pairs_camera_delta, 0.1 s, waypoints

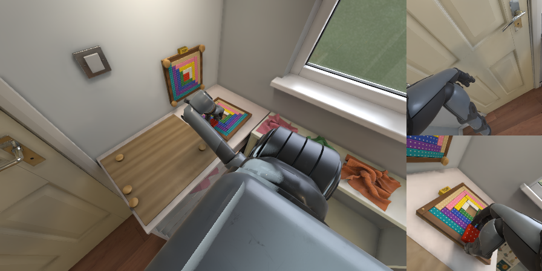R 49 -74 783, 0 64 76, 63 -59 50, 39, tips 17 19 123, 26 75 125, 6 75 124, -13 42 57. L -643 374 215, 0 63 78, 77 50 -40, 96, tips 17 13 122, 29 -106 123, 6 -107 125, -18 -107 121. Base. Head -50 51. Camera 640, 0 -63 -78

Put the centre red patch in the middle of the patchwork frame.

R: position x=+39 y=-48 z=+43 rotation rx=+0.3 ry=+0.2 rz=-0.1 grip=-15 thumb thumb_x=+1 thumb_y=+10 thumb_z=-1 index index_x=+0 index_y=-6 index_z=-1 middle middle_x=+0 middle_y=-5 middle_z=-1 ring ring_x=+0 ring_y=-1 ring_z=+0 | L: position x=+0 y=+0 z=+0 | base forward=+0 left=+0 turn_left=+0.0 | head pan=+0.1 tilt=+0.0
